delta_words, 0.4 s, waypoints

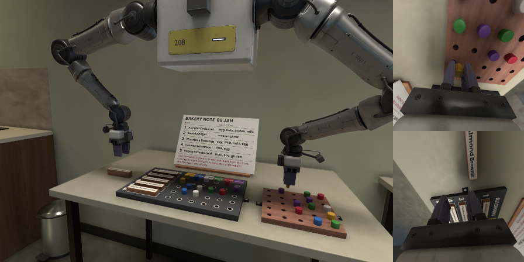R -329 255 903, 0 100 0, 32 0 95, 39. L 364 312 759, 0 100 0, -32 0 -95, 18. Camera 372, 0 16 99, 100 -2 0

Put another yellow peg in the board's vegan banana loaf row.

R right 0 L left 148 up 9 near 13 tipaway 0 close 18
